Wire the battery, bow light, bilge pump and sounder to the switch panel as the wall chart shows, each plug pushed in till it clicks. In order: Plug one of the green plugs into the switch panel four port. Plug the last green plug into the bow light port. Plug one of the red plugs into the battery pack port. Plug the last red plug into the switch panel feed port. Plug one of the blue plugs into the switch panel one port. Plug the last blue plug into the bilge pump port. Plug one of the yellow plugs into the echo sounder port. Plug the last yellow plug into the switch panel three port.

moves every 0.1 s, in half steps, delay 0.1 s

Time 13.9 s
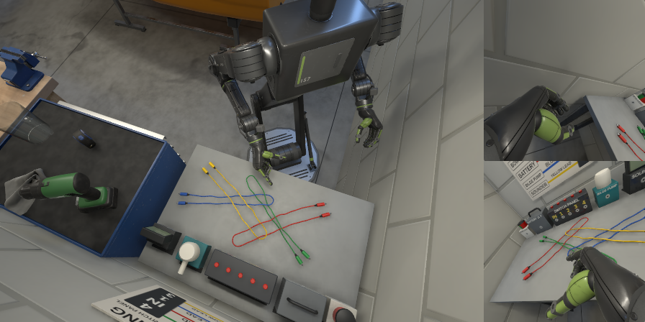C568 R522723322582545465452519414072t515488623i515606624m506544575r490540566l479539560e463684430 L611723353458544421409481538027t515474624i521432626m504432626r488432622l472429609e599683474

B514497568
B512497563
B511497558
B510497550
B509497542
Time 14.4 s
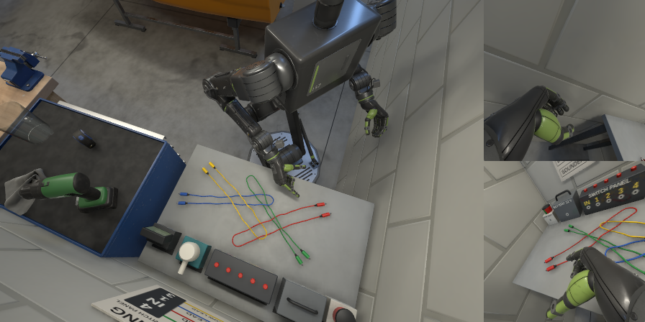C568 R543723312588545486475519405072t515488623i515606624m506544575r490540566l479539560e460684401 L622723364478544413403481515027t515474624i521432626m504432626r488432622l472429609e581683478

B507498535
B505499525
B503499516
B501499508
hold
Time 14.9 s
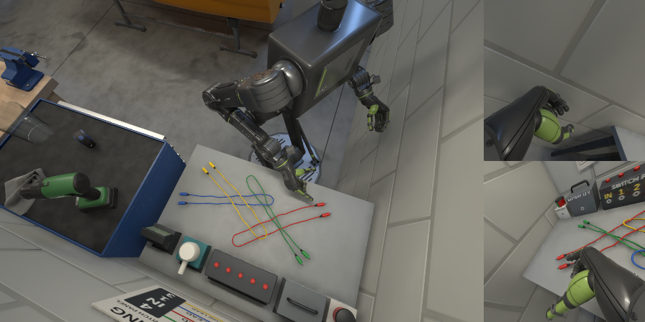C568 R553723309589546495485519403072t515488623i515606624m506544575r490540566l479539560e461684387 L626723369487544411402481504027t515474624i521432626m504432626r488432622l472429609e572683478

hold
hold
hold
R488500470498504504500t500509502i500491502
R475500441498508510500t500512502i500489502
